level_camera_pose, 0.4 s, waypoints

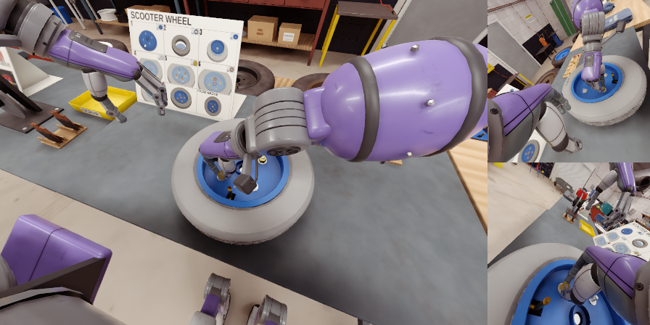R -56 332 208, -4 100 3, -84 -5 53, 5, tips 14 32 124, 16 59 125, 7 45 63, -10 43 56. L -213 214 280, 0 100 0, -93 0 -36, 60, tips 15 -9 124, 21 -85 125, 4 -84 125, -12 -85 122. Base. Head 19 55. Camera 411, 0 81 58, 100 0 0
R486583302496600503416495553005t500500500i500500500m500500500r500500500 L447553320500600500407500464060t500500500i500500500m500500500r500500500 B500500500 E500500

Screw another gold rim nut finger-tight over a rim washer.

R486583302497600503415496553009t500496500i500503500m500499500 L447553320500600500407500464059r500501500 E497499
